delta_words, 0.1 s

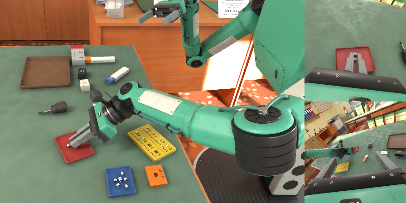R 32 303 928, -62 27 -74, -68 28 68, 110. L -163 544 560, -75 61 -25, -31 0 95, 9. Camera 568, 6 57 82, 100 -10 0

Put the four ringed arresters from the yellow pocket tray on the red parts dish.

R right 0 L down 2 away 1 open 13
